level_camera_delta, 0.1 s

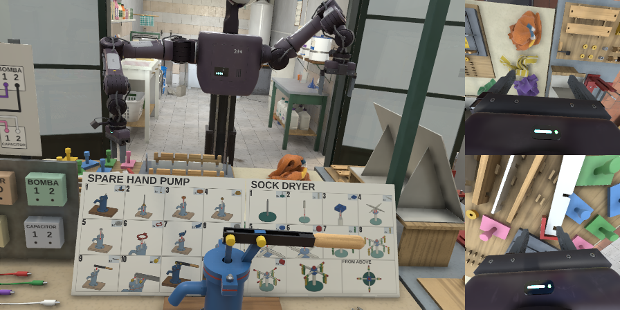R -404 548 1393, 1 100 0, -69 1 72, 57. L 431 242 1504, 0 100 0, 100 0 8, 110. Base. Camera 664, 3 34 94, 100 -8 0

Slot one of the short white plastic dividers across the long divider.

R446507488499513501500 L500500500500500500500 B500500500
